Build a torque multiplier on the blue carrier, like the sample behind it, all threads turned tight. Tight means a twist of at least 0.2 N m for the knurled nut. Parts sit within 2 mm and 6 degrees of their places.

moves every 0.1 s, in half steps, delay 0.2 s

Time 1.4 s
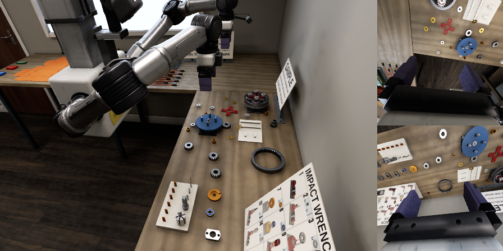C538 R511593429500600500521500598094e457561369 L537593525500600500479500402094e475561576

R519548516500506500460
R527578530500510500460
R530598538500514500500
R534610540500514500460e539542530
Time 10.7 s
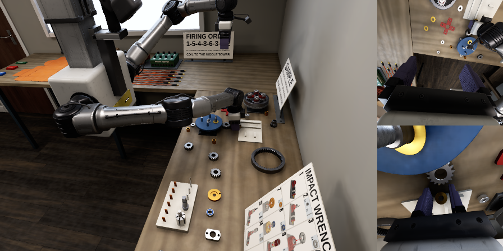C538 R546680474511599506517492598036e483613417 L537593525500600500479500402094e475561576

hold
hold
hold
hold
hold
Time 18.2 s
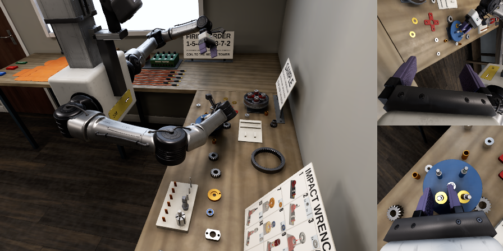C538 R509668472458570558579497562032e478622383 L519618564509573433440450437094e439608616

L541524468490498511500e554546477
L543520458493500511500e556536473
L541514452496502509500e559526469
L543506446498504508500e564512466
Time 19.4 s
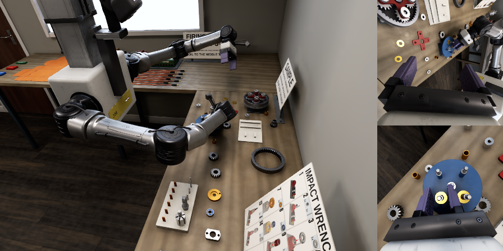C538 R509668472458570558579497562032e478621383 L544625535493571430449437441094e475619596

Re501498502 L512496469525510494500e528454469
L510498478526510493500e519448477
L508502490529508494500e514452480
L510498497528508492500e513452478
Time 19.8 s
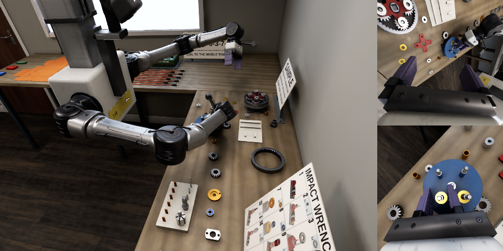C538 R509668472458570558579497562032e478621383 L548623526490582444444449435094e483609589

L508500502528506492500e508456481
L507494508526506493500e504456484
L507492512525504494500e503458486
L507494515523504496500e502462487
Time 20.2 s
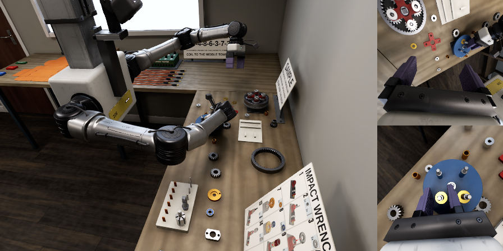C538 R509668472458570557579497562032e478621383 L550623525492592463438466430094e486599584

L505492516522504494500e498462489
L504492519520502495500e498464489
L503488517519502496500e498466489
L503488517517500497500e498472492
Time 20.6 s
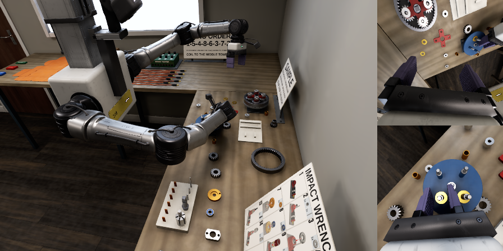C538 R509668472458570557579497562032e478621383 L551622528495598479434481427094e486591581

L503490517514500496500e498474492
L503490517514500496500e498476492
L502490515512500497500e497482495
L502492511508500498500e498486497
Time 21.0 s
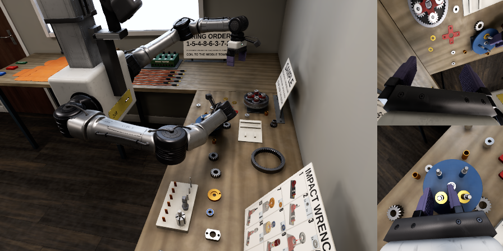C538 R509668472458570557579497562032e478621383 L552619531498600491433491426094e485584580

L501496509506500499500e496488498
L501496506504500500500
L500498504
hold
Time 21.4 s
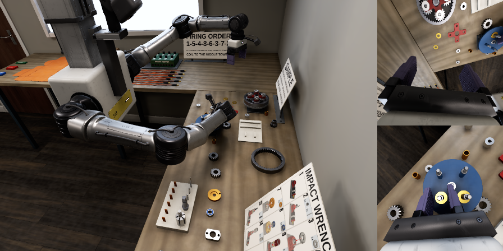C538 R509668472458570557579497562032e478621383 L553618534500600499433499426094e484581579

hold
R500502500 L499504498502500499460
R499492498 L500522500502500499460
R499474498499500498500 L500548500500500500460
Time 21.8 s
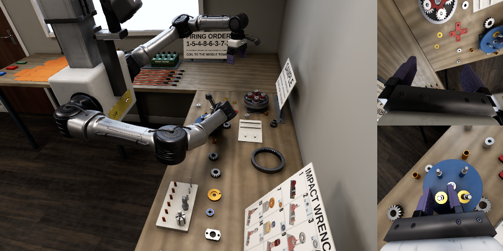C538 R509668472458570557579497562032e478621383 L553617535500600500433500426094e484580579

R499442494498500497500 L500576500498500501460
R497416488496500498500 L500598500500500500460e504534511
R496400481493500497500 L500608500500500500462e505534509
R493396476492500495500 L500610500
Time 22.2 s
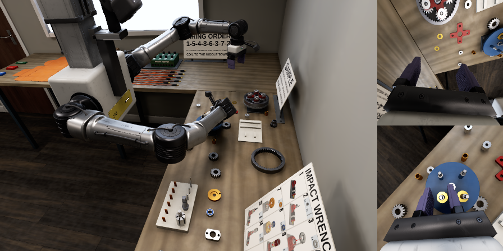C538 R509662471459571557579497562032e478618382 L553627535500600500433500426073e485585580

R488418456485500490500 L500610500
R481450430476502484500 L500608500
R474480406469502479500e459430436 L499606498e513536495
R469496390464502475500e452432431 L500602500
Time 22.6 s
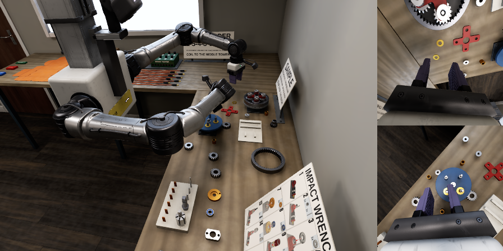C538 R507642465462577552579497562032e476603376 L553650535500600500433500425037e487593582

R469504383461502474500e445438432 L500576500501500497500
R471504382460504473500e441442437 L500550500
R469504383460504473500e439448441 L500524500
R471502386461504474500e439456445
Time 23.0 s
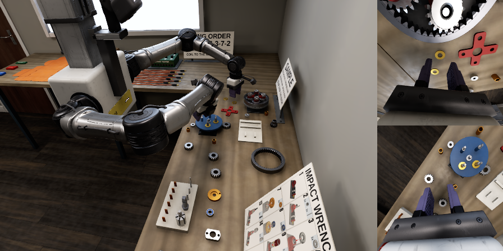C538 R501640443478593531580499560032e466589362 L553671535500600500433500426035e489601580

R478502408469502479500e449468458
R483502433476502484500
R491500466
R497500488496500498500
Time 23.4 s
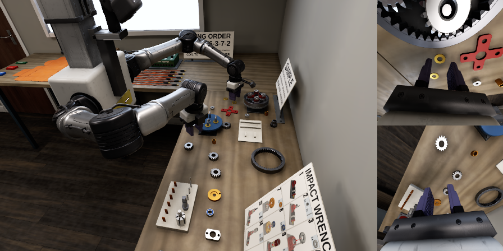C538 R495640420497600506581499558032e453580350 L553674535501600500433501426035e489602580

hold
hold
L501512502
L501524502499500503500
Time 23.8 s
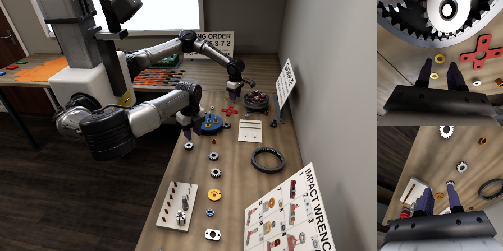C538 R494640416501600500582499558032e450579348 L553674535501600500433501426035e489602580

L498534501
L500536500
L500528500
L500518500
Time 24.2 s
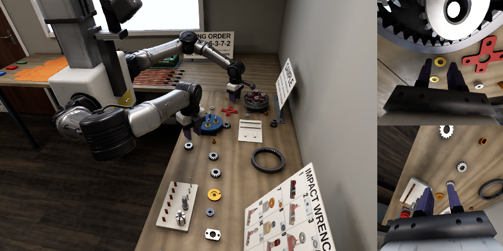C538 R494640416501600500582499558032e450579348 L553678535500600500433500425035e490604579

hold
hold
L500500500500500500481
hold
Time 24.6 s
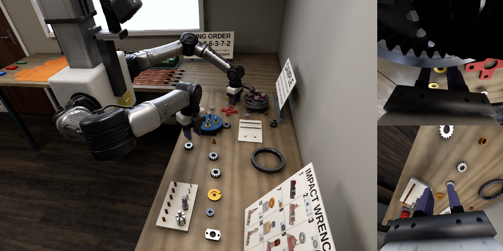C538 R494640416501600500582499558032e450579348 L553682535500600500433500425035e491606579

hold
hold
hold
hold
hold
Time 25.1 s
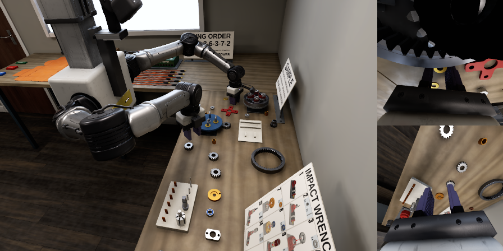C538 R494640416501600500582499558032e450579348 L553682535500600500433500425026e491606579

hold
L500488500
L495476496500502500500
L481464476500510500500
L462458453500520500500
L446460430500528500500e497472499
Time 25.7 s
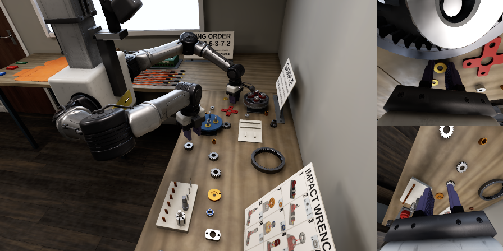C538 R494640416501600500582499558032e450579348 L552679535500600500432500426026e490605579

L435462415500534500500e504468488
L429464409501538502500
L427466409499538503500
L427466409498538501500
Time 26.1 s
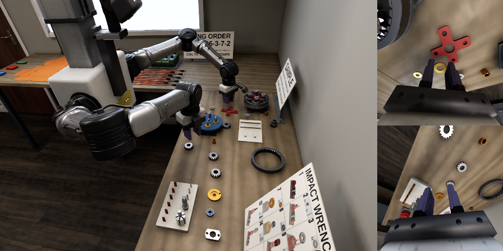C538 R494640416501600500582499558032e450578348 L540670519500600500418500443026e490600579

L428464408500538500500e518472461
L429464409500538500500e521468453
L431466413499536503500e521472450
L446478434499526503500
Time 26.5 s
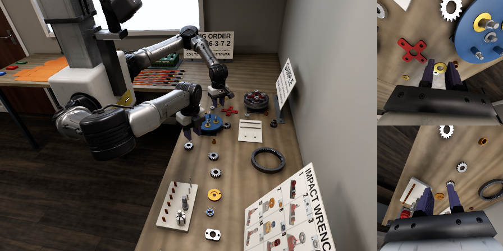C538 R494641416501600500582499558032e450579348 L524663500500600501405501468026e493595573

L464490456500518500500
L485500479
L496504493
hold
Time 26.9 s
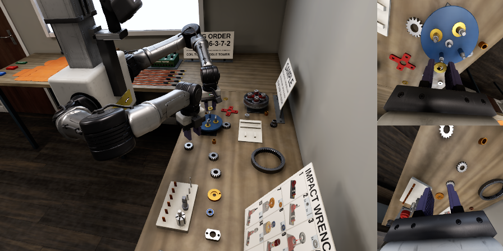C538 R494640416501600500582499558032e451578348 L514659487500600501401500486026e496590564

hold
hold
L500506500
L500514500
L500524500
